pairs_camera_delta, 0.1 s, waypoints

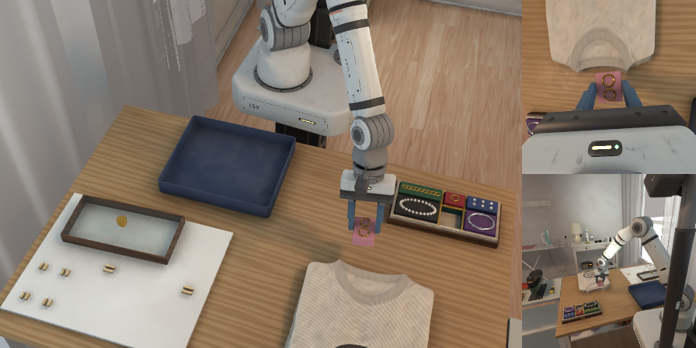R 226 111 1403, 1 88 47, -97 -10 21, 47. Base. Camera 1248, 0 -66 -75

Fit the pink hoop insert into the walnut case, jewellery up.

position x=+84 y=-30 z=+26 rotation rx=-0.5 ry=-2.0 rz=+0.2 grip=-5 | base forward=+0 left=+0 turn_left=+0.0
